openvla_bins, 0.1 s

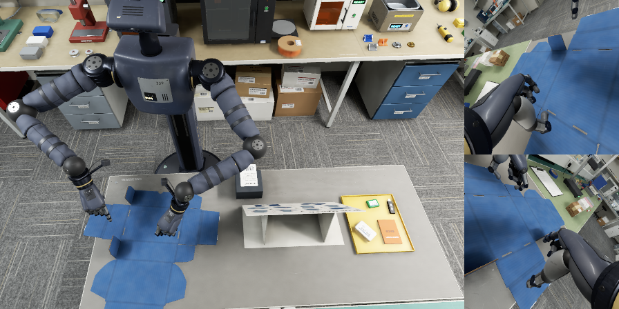R -515 220 1139, 0 55 84, 48 73 -48, 65, tips 15 -7 124, 15 101 125, 6 44 74, -10 40 66, -22 39 60. L -250 294 1134, 1 52 85, 67 -63 38, 29, tips 15 -17 108, 16 -77 108, 6 -44 75, -10 -40 66, -21 -39 59. Base. Camera 1186, 0 -56 -83

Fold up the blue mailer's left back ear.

145 131 127 128 117 112 173 128 128 128 128 128 128 128 128 128 128 128 128 128 128 128 134 131 126 128 120 115 77 128 128 128 128 128 128 128 128 128 128 128 128 128 128 128 128 128 128
